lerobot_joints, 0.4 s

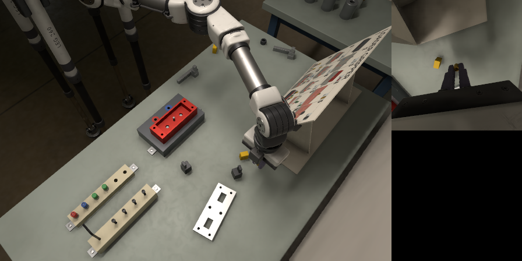R joints -23 93 97 52 85 86 65, 918 -31 67, 1 2 -100, 100 -7 1, 11. Torso joints 669. Base. Camera 1019 -389 823, -35 36 -87, 74 67 -2
{"j1.pos": -23.1, "j2.pos": 92.6, "j3.pos": 97.0, "j4.pos": 52.4, "j5.pos": 84.6, "j6.pos": 86.0, "j7.pos": 65.2, "grip.pos": 10, "t1.pos": 669.1, "forward.pos": 0.0, "left.pos": 0.0, "turn_left.pos": 0.0}

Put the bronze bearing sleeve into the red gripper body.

{"j1.pos": -33.3, "j2.pos": 95.8, "j3.pos": 95.1, "j4.pos": 75.9, "j5.pos": 83.8, "j6.pos": 86.8, "j7.pos": 72.7, "grip.pos": 0, "t1.pos": 669.1, "forward.pos": 0.0, "left.pos": 0.0, "turn_left.pos": 0.0}
